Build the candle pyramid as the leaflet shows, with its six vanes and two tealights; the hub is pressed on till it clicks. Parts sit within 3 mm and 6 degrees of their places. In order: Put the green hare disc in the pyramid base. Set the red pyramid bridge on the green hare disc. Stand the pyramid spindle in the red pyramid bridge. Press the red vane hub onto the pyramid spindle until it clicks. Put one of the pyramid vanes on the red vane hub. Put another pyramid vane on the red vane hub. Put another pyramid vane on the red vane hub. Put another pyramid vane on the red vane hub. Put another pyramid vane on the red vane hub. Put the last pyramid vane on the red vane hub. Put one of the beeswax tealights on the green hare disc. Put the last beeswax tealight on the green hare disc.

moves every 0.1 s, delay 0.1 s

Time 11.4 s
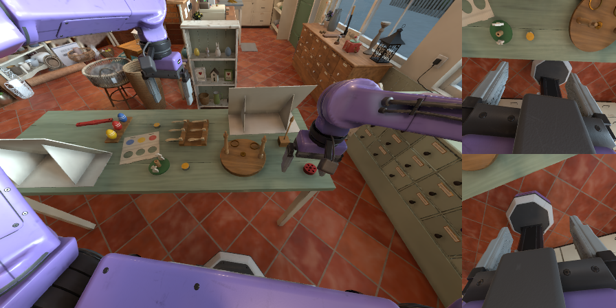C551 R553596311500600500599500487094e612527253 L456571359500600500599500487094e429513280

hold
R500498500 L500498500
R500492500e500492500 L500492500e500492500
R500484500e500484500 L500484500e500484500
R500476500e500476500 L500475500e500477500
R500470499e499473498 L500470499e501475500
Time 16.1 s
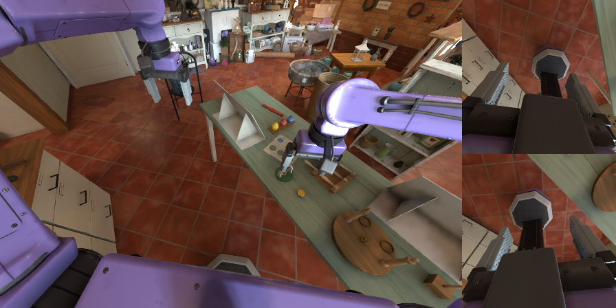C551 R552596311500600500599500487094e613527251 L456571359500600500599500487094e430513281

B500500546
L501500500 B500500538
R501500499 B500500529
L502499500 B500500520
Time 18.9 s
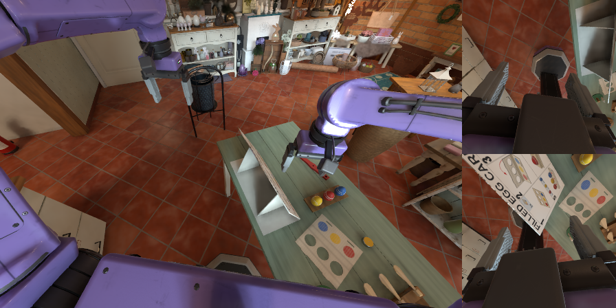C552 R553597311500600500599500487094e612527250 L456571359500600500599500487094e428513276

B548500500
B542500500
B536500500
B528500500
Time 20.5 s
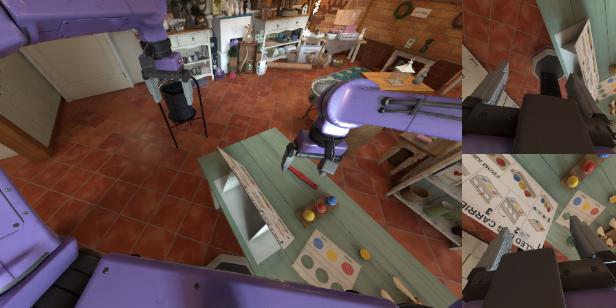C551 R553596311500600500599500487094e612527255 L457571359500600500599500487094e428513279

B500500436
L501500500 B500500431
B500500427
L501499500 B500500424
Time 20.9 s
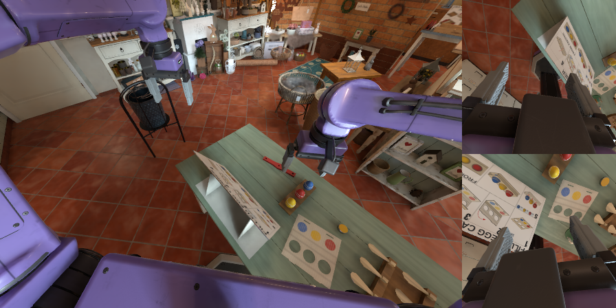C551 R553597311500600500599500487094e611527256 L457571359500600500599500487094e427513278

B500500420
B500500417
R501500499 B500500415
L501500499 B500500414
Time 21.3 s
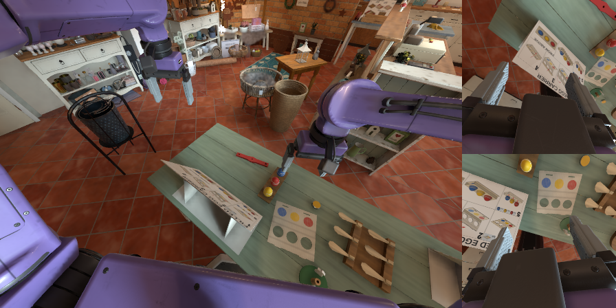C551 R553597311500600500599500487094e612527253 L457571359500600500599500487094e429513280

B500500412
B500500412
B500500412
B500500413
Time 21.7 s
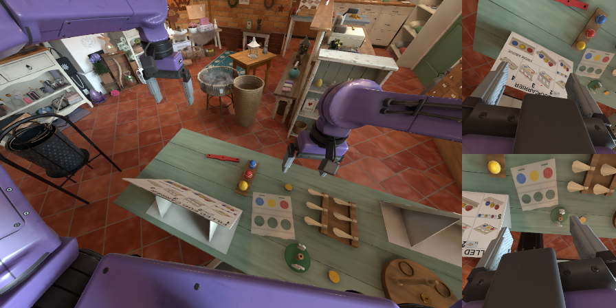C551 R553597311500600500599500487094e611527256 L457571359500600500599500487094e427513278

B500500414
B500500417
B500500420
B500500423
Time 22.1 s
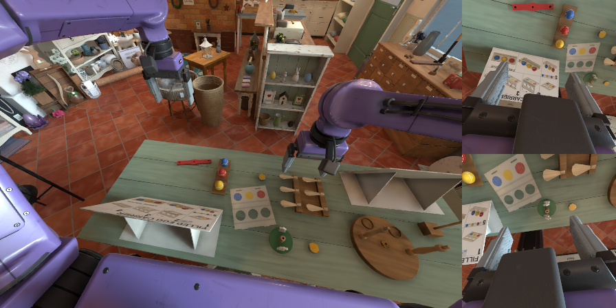C551 R553597311500600500599500487094e611527256 L457571359500600500599500487094e427513278

B500500426
B500500431
L499500500 B500500436
R499499500 B500500442
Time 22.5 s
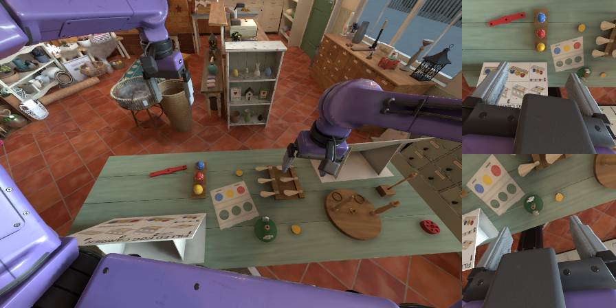C551 R553597311500600500599500487094e612527253 L457571359500600500599500487094e429513280

B500500448
B500500454
R499500500 B500500460
L499500499 B500500467
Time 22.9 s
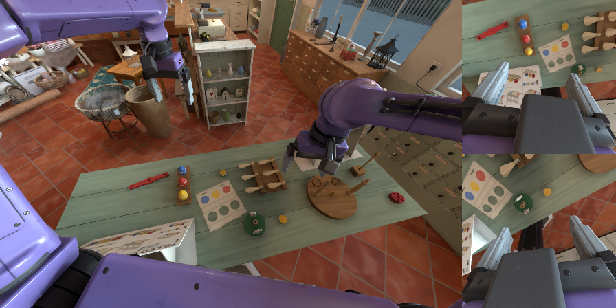C551 R553596311500600500599500487094e612527255 L457571359500600500599500487094e428513279

B500500474
R499500500 L498500499 B500500481
B500500488
R498500501 L498500500
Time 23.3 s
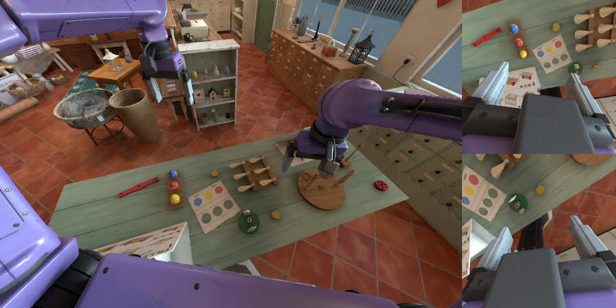C551 R553596311500600500599500487094e612527253 L457571359500600500599500487094e428513280

hold
hold
hold
hold
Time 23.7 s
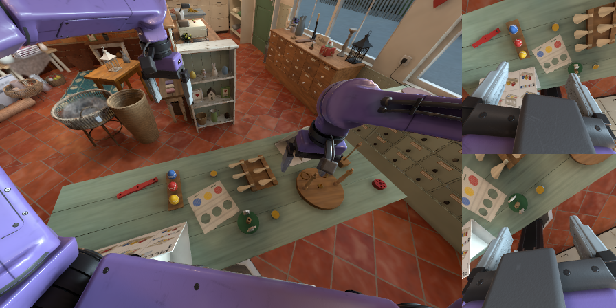C551 R552596311500600500599500487094e612527253 L456571359500600500599500487094e429513280

R499502499500500500460
R493513497500498500460
R486527495500496500460
R479542493500493500482
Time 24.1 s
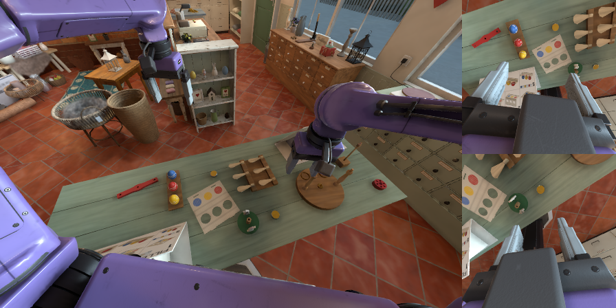C551 R551599311500600500599500489052e611527254 L456571359500600500599500487094e429513280

R475550491500492500500e490509528
R474554490500491500500e488511533
R473555490500492501500e484512535
R473555490501492501500e480513536
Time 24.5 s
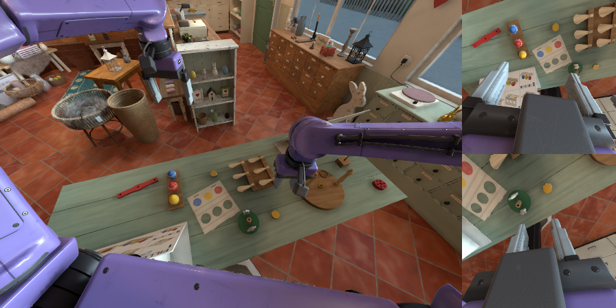C551 R543617307501600499600499498040e608530263 L456571359500600500599500487094e429513280

R473555490501492501500e476515537
R474555490501491501500e473518537
R474555491500492501500e470521537
R475556491500492501500e468524536
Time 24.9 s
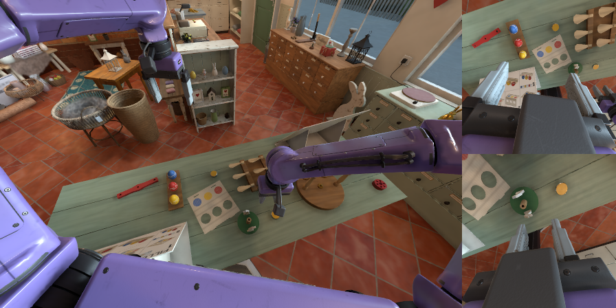C551 R533637304500600500600500508040e599535277 L456571359500600500599500487094e429513280

R476557491500492500500e466528535
R478556492501493500500e466531532
R480554493501494501500e468534528
R485547495501496501500e475531521
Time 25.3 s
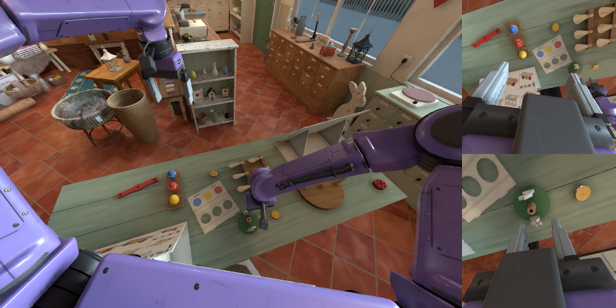C551 R524657301501600499598499518040e587544290 L456571359500600500599500487094e429513280

R491539497501497501500
R496524498
hold
hold
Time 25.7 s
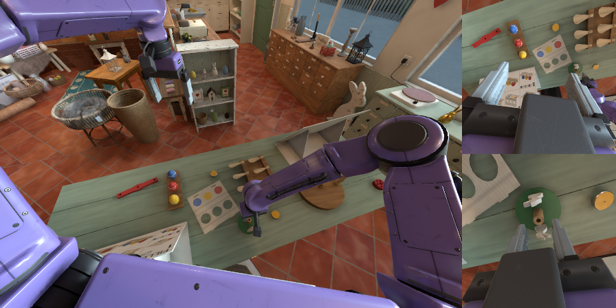C551 R521670300500600500598500521040e579554296 L456571359500600500599500487094e429513280

hold
hold
R500511500500499500500
R500522499500498500500
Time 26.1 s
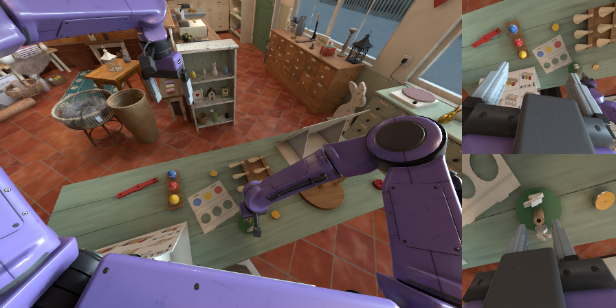C551 R521671300500600500598500521040e578554296 L456571359500600500599500487094e429513280

R500527499
R500524499500499500500e494520506
R500520500500499500500
R501516500
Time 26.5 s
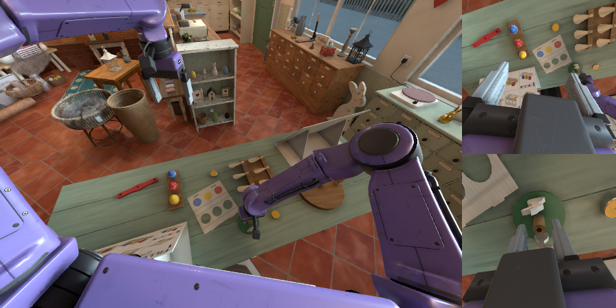C551 R521681299500600500597500523040e576562299 L456572359500600500599500487094e429513280

R501510500
hold
hold
R500499500500500500460
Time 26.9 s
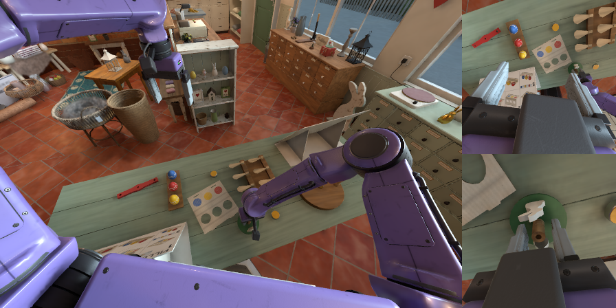C551 R521683299500600500597500523040e575564299 L456572359500600500599500487094e429513280

hold
hold
hold
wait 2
R500488500
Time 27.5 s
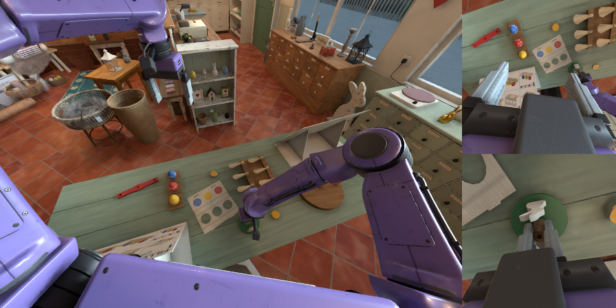C551 R521683299500600500597500524019e575564299 L456572359500600500599500487094e429513280

R502474501
R510459504e520470488
R519453508500501500500e531466482
R531452513e541468476
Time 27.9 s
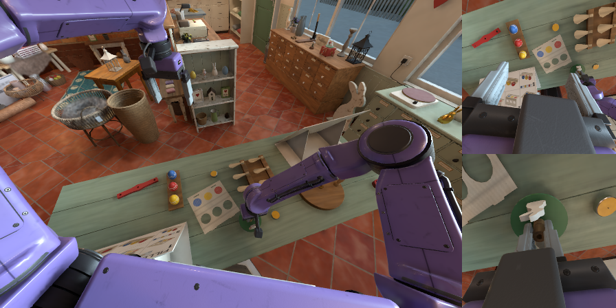C551 R524673300500600500597500523019e578557297 L456572359500600500599500487094e429513280

R538454517e545471472
R545459520499502500500e548478468
R548464521e546484466
R551468522500502499500e543490465
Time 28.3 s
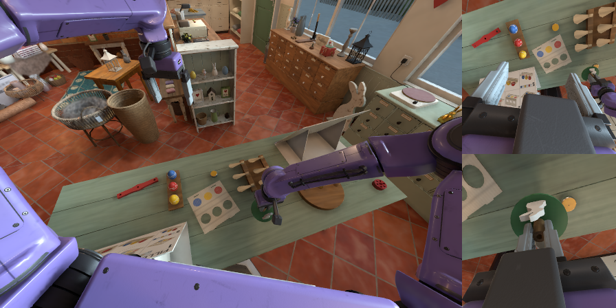C551 R539655308499600500598501521019e599545284 L456571359500600500599500487094e429513280

R553471523500502499500e540494465
R554473524e536498465
R555475524499502499500e532501467
R555477524e528504470
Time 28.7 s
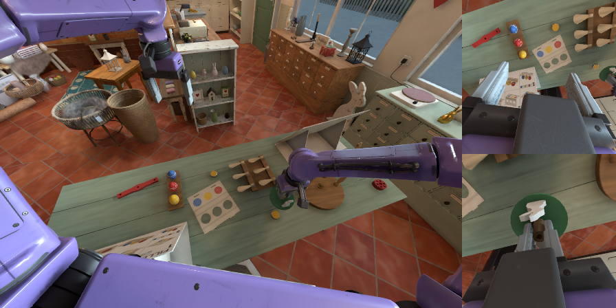C551 R556646315499600500598501519019e610543274 L456571359500600500599500487094e429513280

R556478525500502499500e524505473
R557480525500502499500e520507476
R558482526500502499500e516507480
R558484525499502499500e513509485
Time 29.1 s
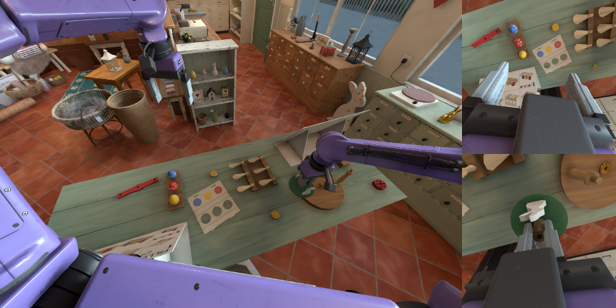C551 R578637325499600500599501517019e621546262 L456571359500600500599500487094e429513280

R558485526500502499500
R558488526500502499500
R559490526500503499500
R559494526
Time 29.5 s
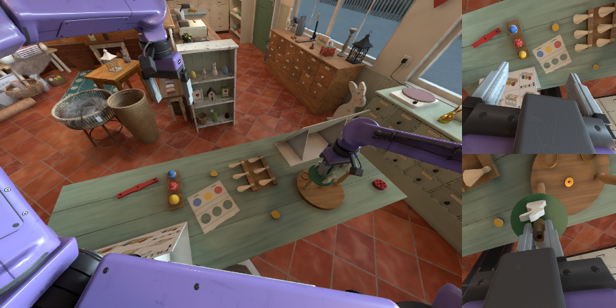C551 R596633333500600500599500515019e623548259 L456571359500600500599500487094e429513280

R555499524500502499500
R543510519e500513510
R528518512
R514516506
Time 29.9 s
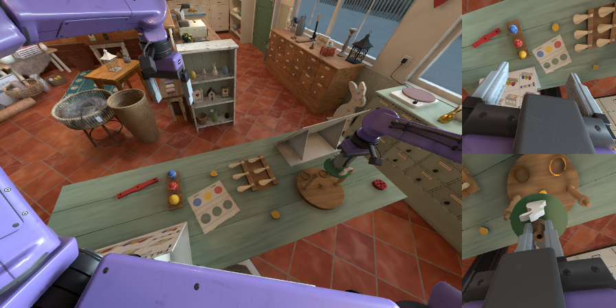C551 R615635342500600499599500513019e623553263 L456572359500600500599500487094e429513280

hold
hold
hold
hold
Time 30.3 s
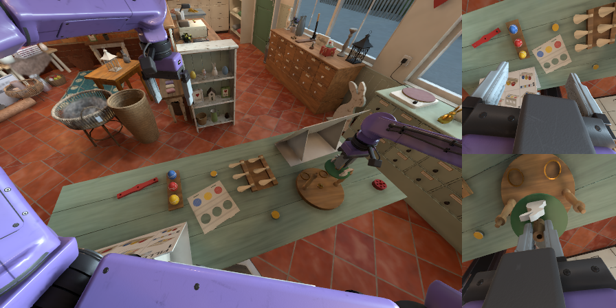C551 R616637342500600500599500513019e623554264 L456572359500600500599500487094e429513280

R500519499500501500500
R500538499
R500553498
R500554499e498522512
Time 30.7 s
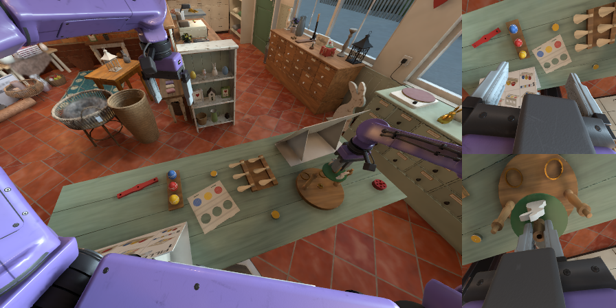C551 R616645342500600500599500512019e623556265 L456572359500600500599500487094e429513280

R500550499e498523511
R500543499
R499533500
R499526500
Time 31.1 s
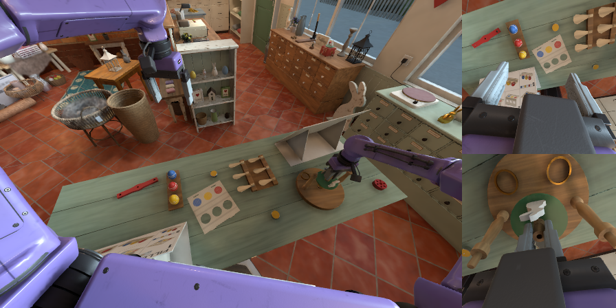C551 R616662342500600500599500512019e622563270 L456571359500600500599500487094e429513280

R499520500
R500516500
R500512500
R500509500
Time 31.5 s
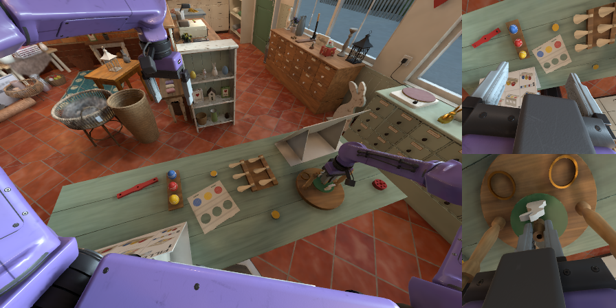C551 R616670342500600500599500512019e620567273 L456571359500600500599500487094e429513280

R500507500
R500506499
R500506499
R500506500
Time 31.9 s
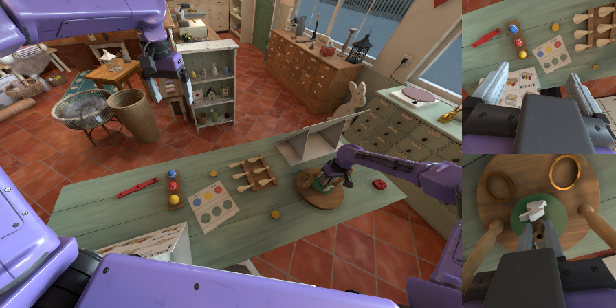C551 R616672342500600500599500512019e620568274 L456571359500600500599500487094e429513280

R500506500
R500506500
hold
hold
